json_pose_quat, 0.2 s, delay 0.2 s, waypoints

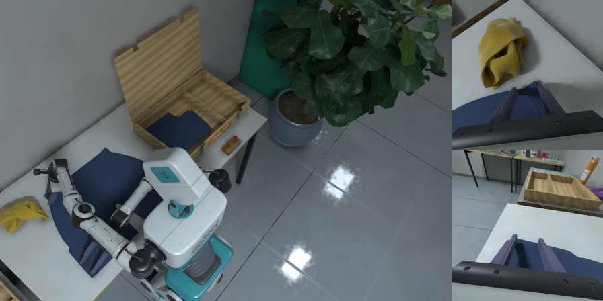R 294 345 831, -2 81 -59, 100 2 0, 58. L 691 238 831, 20 33 -92, 86 -52 0, 58. Base. Camera -321 504 2528, 26 -52 -82, -78 -61 13
{"right": {"position": [0.294, 0.345, 0.831], "rotation": [0.325, -0.625, -0.635, -0.317], "gripper": 0.058}, "left": {"position": [0.691, 0.238, 0.831], "rotation": [0.099, -0.854, -0.481, -0.172], "gripper": 0.058}, "base": [0.000, 0.000, 0.000]}

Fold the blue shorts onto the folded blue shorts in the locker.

{"right": {"position": [0.294, 0.345, 0.829], "rotation": [0.325, -0.625, -0.635, -0.318]}, "left": {"position": [0.691, 0.237, 0.830], "rotation": [0.095, -0.858, -0.476, -0.169], "gripper": 0.057}, "base": [-0.001, 0.000, 0.000]}
